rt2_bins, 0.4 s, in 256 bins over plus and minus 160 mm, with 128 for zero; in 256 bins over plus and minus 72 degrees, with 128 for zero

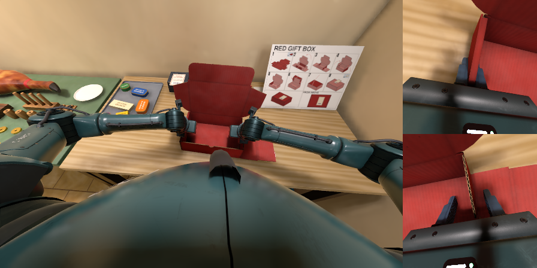R 486 -118 18, 53 1 -85, 1 -100 0, 55. L 483 125 25, 52 -2 -85, -3 -100 0, 9. Base. Head 7 55. Camera 100 10 533, 58 7 -81, 12 -99 0

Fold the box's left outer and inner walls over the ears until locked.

0 127 128 166 128 128 128 125 128 128 127 128 128 128 236 128 128 128 128 128
